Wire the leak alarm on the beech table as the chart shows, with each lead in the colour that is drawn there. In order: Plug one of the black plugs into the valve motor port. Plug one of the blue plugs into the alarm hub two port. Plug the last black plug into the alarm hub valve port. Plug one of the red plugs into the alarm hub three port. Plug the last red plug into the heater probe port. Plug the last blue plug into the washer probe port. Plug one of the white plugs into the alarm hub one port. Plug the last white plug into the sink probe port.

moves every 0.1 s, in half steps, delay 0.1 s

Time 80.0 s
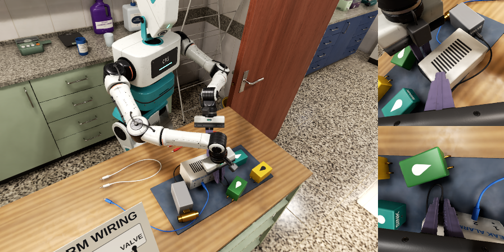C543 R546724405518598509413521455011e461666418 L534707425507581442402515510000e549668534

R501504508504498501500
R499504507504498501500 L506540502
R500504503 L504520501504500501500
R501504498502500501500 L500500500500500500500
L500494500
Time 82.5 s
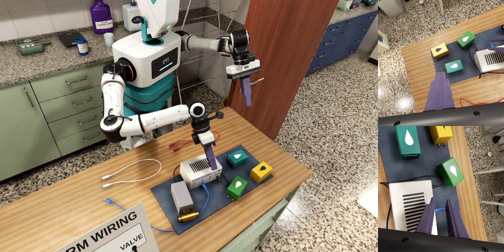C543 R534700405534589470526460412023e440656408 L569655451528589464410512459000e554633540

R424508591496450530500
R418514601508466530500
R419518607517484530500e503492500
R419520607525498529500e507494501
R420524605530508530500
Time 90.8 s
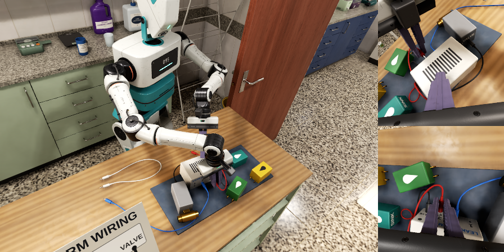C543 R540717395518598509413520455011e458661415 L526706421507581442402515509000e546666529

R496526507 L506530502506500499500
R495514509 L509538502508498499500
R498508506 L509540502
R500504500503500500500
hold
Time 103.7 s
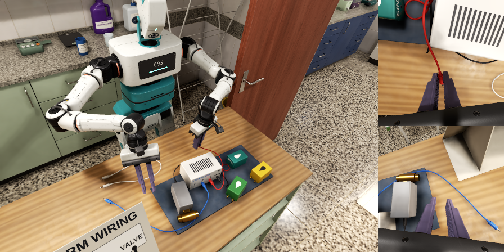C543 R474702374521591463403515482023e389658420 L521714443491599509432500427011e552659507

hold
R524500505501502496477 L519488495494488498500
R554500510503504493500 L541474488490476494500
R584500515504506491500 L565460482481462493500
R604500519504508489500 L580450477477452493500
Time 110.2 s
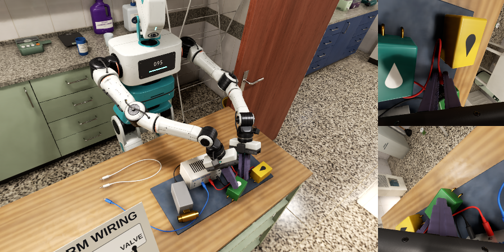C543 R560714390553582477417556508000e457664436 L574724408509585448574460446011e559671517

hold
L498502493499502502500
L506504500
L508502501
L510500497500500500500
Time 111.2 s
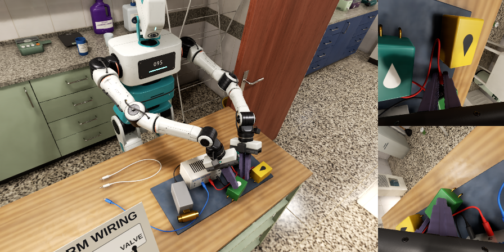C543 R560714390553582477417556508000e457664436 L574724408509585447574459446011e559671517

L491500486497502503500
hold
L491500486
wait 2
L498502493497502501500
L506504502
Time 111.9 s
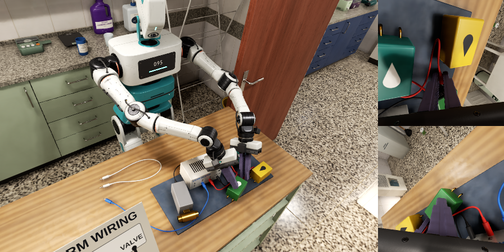C543 R560714390553582477417556508000e457664436 L574724408508585448574459446011e559671517

L502504505500500500500
L498506506
L496506499502500501500
L498506495
L495504490499500502500
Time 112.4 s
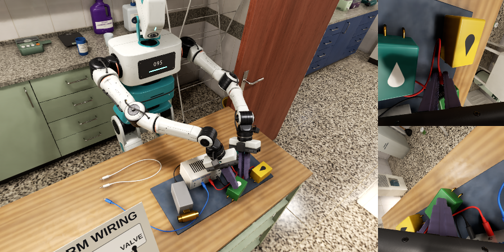C543 R560714390553582477417556508000e456664436 L574723409509585447574459446011e560671518

L494502489
L491502486497502501500
L489502485497504503500
hold
hold
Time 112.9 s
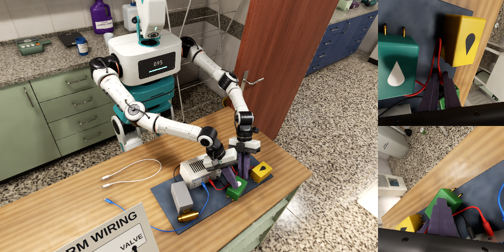C543 R560714390553582477417556508000e457664436 L573723408509585447574459446011e560671518

hold
L498502493497502501500
L506504500499500502500
L508502501
L510500497
L505502493
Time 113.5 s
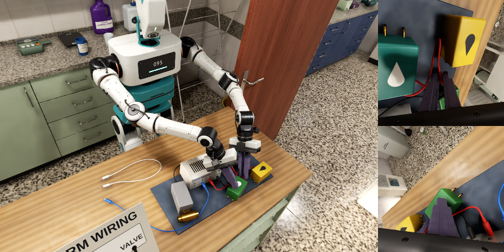C543 R560714390553582477417556508000e456664436 L574723409508584447574459446011e561671519

L499504491
L497504490500500500500
L494502487
L494502489497502501500
L494500489
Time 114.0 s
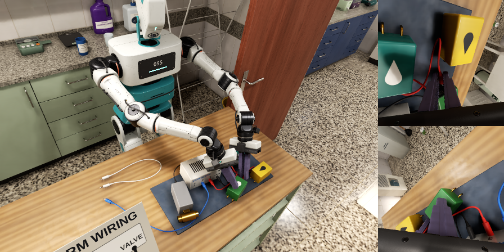C543 R560714390553582477417556508000e456664436 L573723408508585447574459446011e559671517

hold
hold
hold
L491504486490502509500
L486506480484502513500
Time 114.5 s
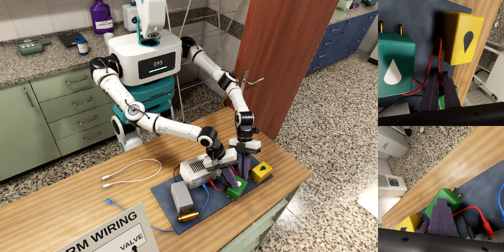C543 R560714390553582477417556508000e456664436 L573723407508584447574459447011e559671517

L483504476486502509500
L481500478492502505500
L478498474493504506500
L475496471
L473496470
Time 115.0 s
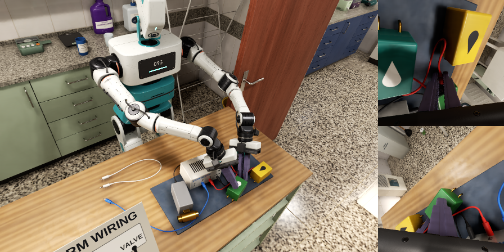C543 R560714390553582477417556508000e457664436 L572724406504581441576459449011e560674519

L476496474492504503500
L475496475
hold
hold
L488500487497502503500
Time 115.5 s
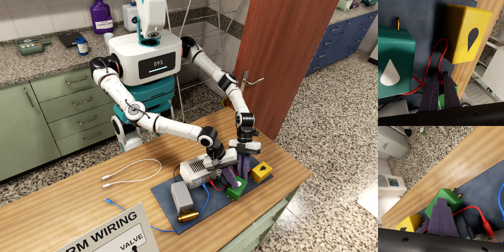C543 R560714390553582477417555508000e457663436 L572724405504581441576459449011e560674519

L501504496499500502500
L504506500499500502500
L506506500
R496546509 L508506501502498501500
R498546510 L506506500502498501500
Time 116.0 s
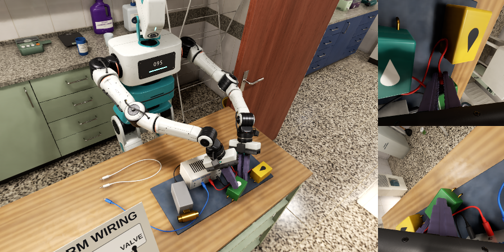C543 R560714390553582477417556508000e456664436 L572724405504580441576459449011e560674519

L500504496499500502500
R498546510 L492502488497502503500
L490500488
R498542510
R500520506503500503500 L497502492
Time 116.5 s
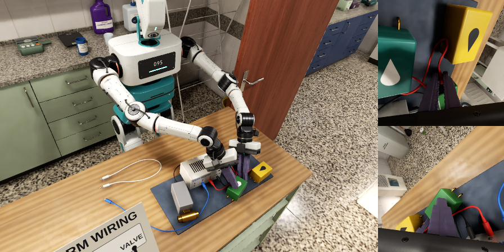C543 R560714390553582477417556508000e457663436 L572724405504581441576459449011e560674519

R502500501500500500500 L501504496499500502500
R502494501 L503504497500500500500
hold
hold
hold
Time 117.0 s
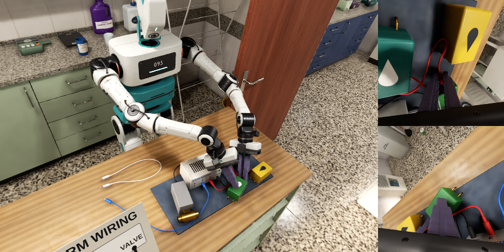C543 R560713391553582477417556508000e456663435 L572724405503580441576459449011e560674519

R494478498499500502523 L500504500500500500512
R484458496497496503500 L501500503
R449456493491490512500 L499484513
R414470490486482520500 L499462525
R390484486482476523500 L499432530
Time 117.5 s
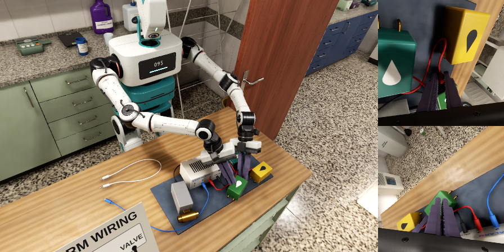C543 R553705389549584475414551501014e451661432 L572721407503580441576459449023e561674521

R379496486484472526500 L500420528
R377504485485472527500 L500428517
R377504485485472527500 L501448509
R377504487485470527500 L499472502
R377502487488470525500 L500492500
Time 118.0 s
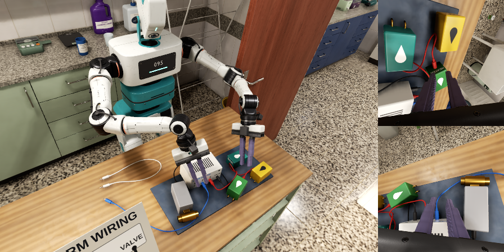C543 R521704385536589472408528471023e427660420 L572704412503580441576459449023e567667525

R377504485488470525500
R377504485491468524500
R377504487493468523500
R377504487495468524500
R378506489501468526500
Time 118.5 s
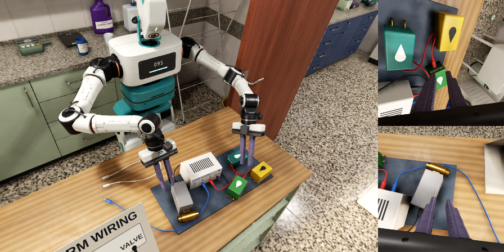C543 R487704381525592471417505444023e402658418 L572704412503580441576459449023e567667525

R378506489505468526500
R378506489510466523500
R377506491515466523500
R378506494519466524500
R381510493521466523500
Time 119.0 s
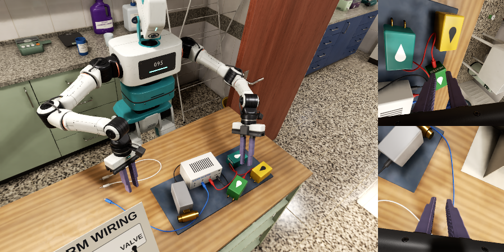C543 R454705378511598484440494420023e382656422 L572704412503580441576459449023e567667525

R397526495521470519500
R418544496518476513500
R451550498512486509500
R481542499
R496524500
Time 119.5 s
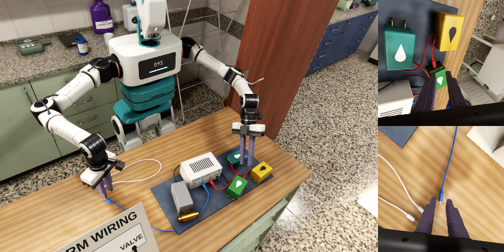C543 R432715377501600500459501409023e375656425 L572704412503580441576459449023e567667525

R500508500499500502500
R500500500
hold
hold
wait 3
L497498501
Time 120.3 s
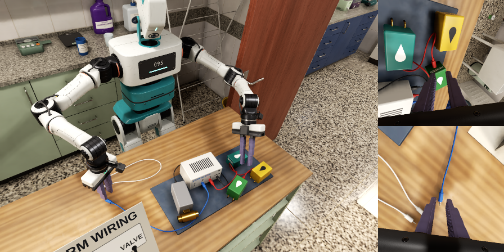C543 R432716377500600500459500409023e375657425 L572704412503580441576459449023e567667525

L495496502
L497498501
hold
hold
R500506500
R500526500 L500500500
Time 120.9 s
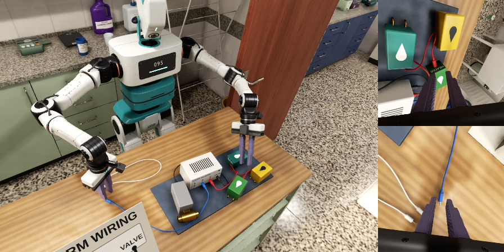C543 R432716377500600500459500409023e375657425 L572703412503580441576459449023e567667525

R502548501
R502552501
R500546500
R500536500
R500528500
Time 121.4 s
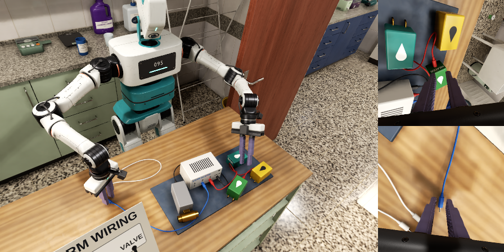C543 R432727377500600500459500409023e375660425 L572703412503580441576459449023e567667525

R500514500
R500504500
hold
hold
R500504500500500500477
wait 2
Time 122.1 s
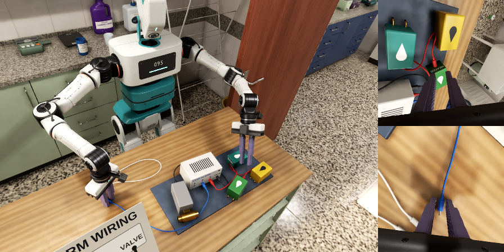C543 R432730377500600500459500409023e375661425 L571703412503580441576459449023e567667525

hold
hold
hold
R501488498
R505462498
R508442497
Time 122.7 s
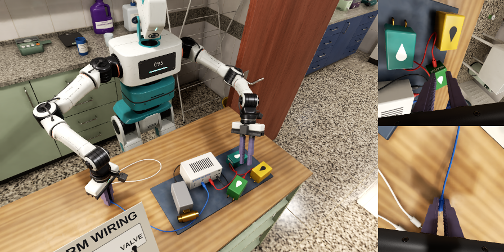C543 R433728377500600500459500409011e375661425 L571703412503580441576459449023e567667525

R510440497e509476493
R505458498
R501480498
R500496500
hold
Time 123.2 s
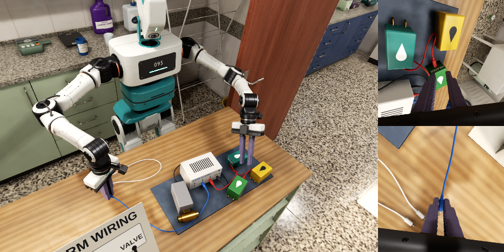C543 R434717376500600500459500409011e376657424 L572703412503580441576459449023e567667525

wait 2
R519486496497500497500
R541470494491498495500
R564452495486496492500
R582438493484496492500
R592430490483496489500
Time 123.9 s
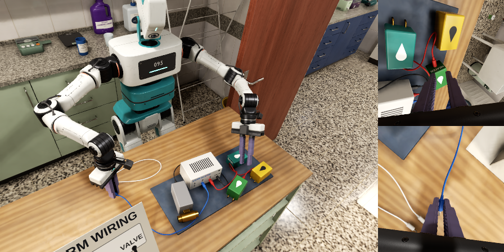C543 R442712376504600494460496408011e379656423 L571703412503580441576459449023e567667525

R596428490481496488500
R597426492481496488500
R598428497481496488500
R597432503483494489500
R598438512485494490500
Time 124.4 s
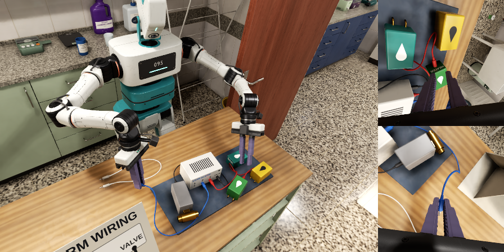C543 R468692374514597478462485409011e394650418 L572703412503580441576459449023e567667525

R602442524489494489500
R602448535491494490500
R600458547495494492500
R598468557497492492500
R594478568500492494500
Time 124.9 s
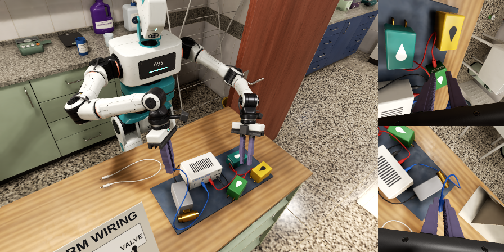C543 R496677382523592470466479408011e413644418 L572703412503580441576459449023e567667525

R586488578504492495500
R571508589509492499500
R554528598509492504500
R528548601512492509500
R502564600513492511500
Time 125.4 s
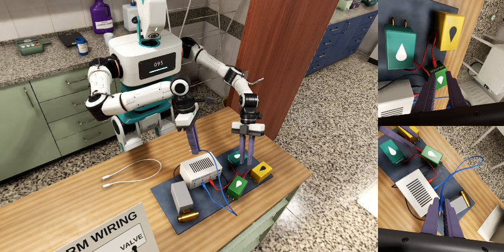C543 R517677404527593476472483405011e429643421 L572703412503580441576459449023e567667525

R482574592514492514500
R470580585515494517500
R462582582514494518500
R456584580512494518500
R455584577512496518500
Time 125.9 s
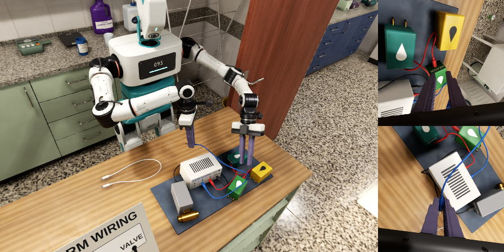C543 R513694427517598487479491403011e432652421 L571703412503580441576459449023e567667525

R459582574515496517500
R465580564511496515500
R473576548508496512500
R485566527
R496554511504500501500
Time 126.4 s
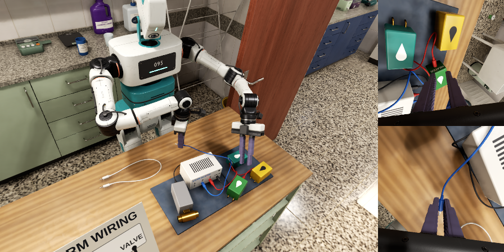C543 R502719447501600499485499401011e431664422 L572703412503580441576459449023e567667525

R499544502
R500536500
R500520500
hold
hold
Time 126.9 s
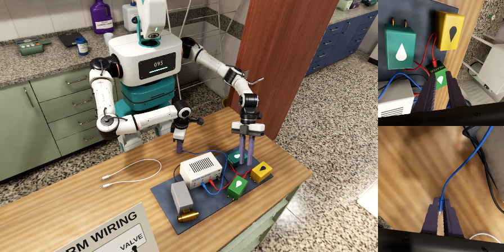C543 R501730449500600500485500401011e430669423 L572703412503580441576459449023e567667525

hold
hold
hold
R501498498
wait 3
R500500500500500500512
hold
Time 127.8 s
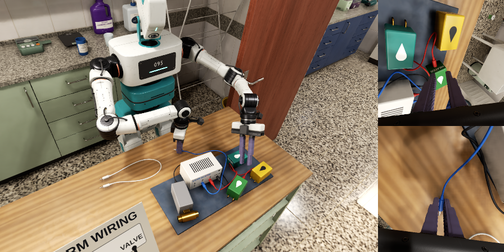C543 R501730449500600500485500401011e430669423 L572703412503580441576459449023e567667525

hold
hold
hold
R500482500 L484500507504504495500
R497456501 L463502513509512488500
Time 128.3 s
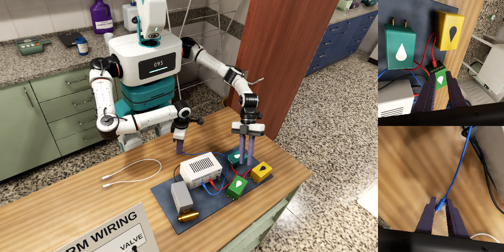C543 R501729449500600500485500401023e430669423 L571703412503581441575459448023e567667525

R481430499494500493500 L434500522513522482500
R456416496488500482500 L411502530520530476500
R436412495485500477500 L396502535523536474500
R421414493484500479500 L389502539522540476500
R416416496487500484500e410452489 L389504539520542482500
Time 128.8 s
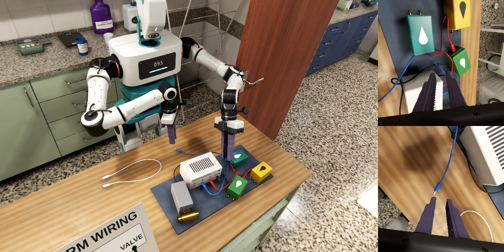C543 R491709448514599491484493401023e420661419 L549704420507588453550457425023e565664522

R415418497489500489500e408434495 L387502538517544485500e487490484
R415420497493500495500e416436502 L385504537516546491500e475494469
R419426499496502500500e426452508 L384510539523546496500e467494464
R434440498e440456511 L384516539527548502500
R453456499500500504500e457462511 L385524542534548507500
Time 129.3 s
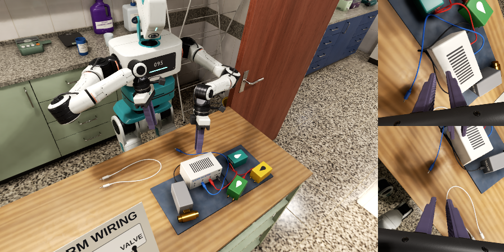C543 R468687447522596482483486403023e396647418 L518706430499595468509469406023e559661514

R474476501e476474508 L391526544536546512500
R490492498 L399526540535542514500
L419522533531534514500
L444516523523524513500
L470508512512514509500
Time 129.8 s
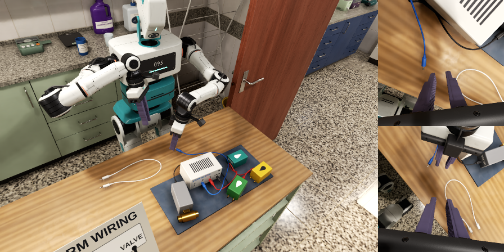C543 R463683447521596483483486402023e389641420 L493712440483599500476496403023e544662502

L490504505
hold
hold
hold
B500500508
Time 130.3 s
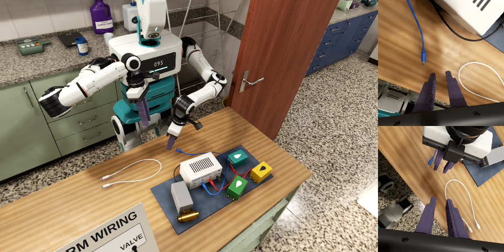C543 R463683447520596483483486402023e389641420 L489713441480598506470500405023e541662500

B500500523
R502500501 B500500539
R504500502 B500500547
L502498501 B500500543
B500500527
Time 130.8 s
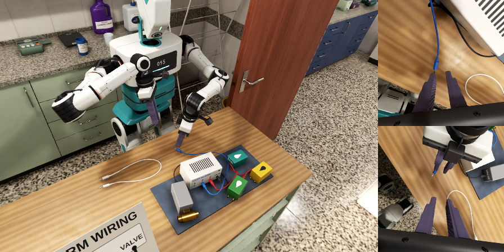C543 R475683449522596485495486401023e402641415 L501713447479598504481500402023e544662510

hold
R497500498 L497500498
hold
hold
hold
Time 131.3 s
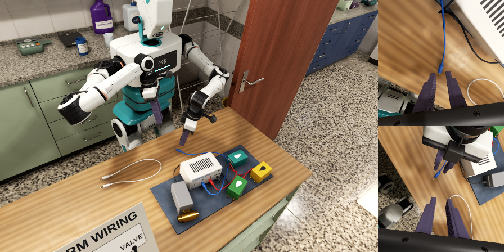C543 R477683450523596486498486401023e408641413 L503713448479598503484500401023e546662514

L498506499500514500500
L497512498500530500500
L495518497500542500500
L493526496498548499500
L492542498498540499500
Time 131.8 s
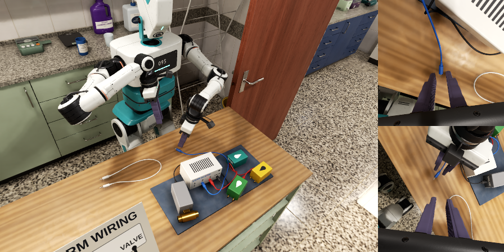C543 R477683450523596486498486401023e408641413 L503716448481598508461500408023e543662512

L493554501500526500500
L494550503500512500500
L496536502
L497526501
L497522501
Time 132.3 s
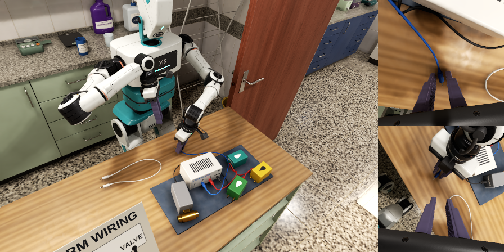C543 R477683450523596486498486401023e408641413 L501728448482598511446500416023e539667511

L499514502
hold
hold
L500506500500500500477
hold
hold
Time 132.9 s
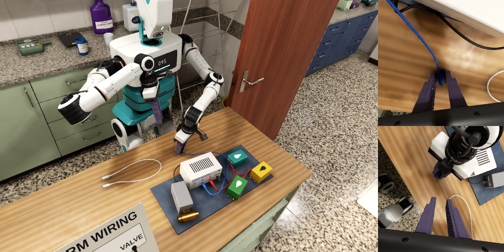C543 R477683450523596486498486401023e408641413 L501729448483598511446500416023e539668511

hold
hold
hold
L499490497
L503464495
L507444495
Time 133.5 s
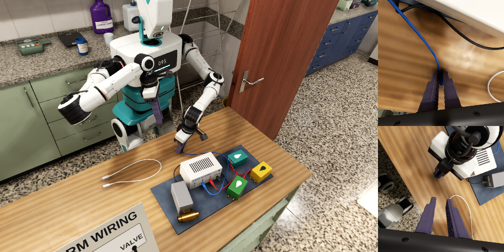C543 R477683450523596486498486401023e408641413 L501729448483598511446500416011e539667511

L509442496
L506460497
L501482498502500501500
hold
hold
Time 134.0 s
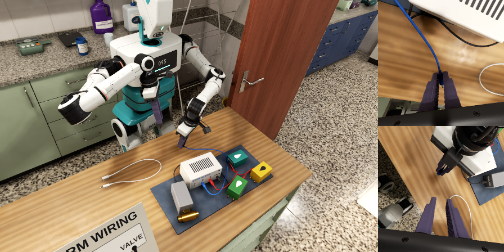C543 R477683450523596486498486401023e408641413 L503717447482598511446500416011e540661510

hold
R500500500500500500477 L521482496494494494500
L542460491485488489500
L563438485477480487500
R504500500 L580424481472474484500
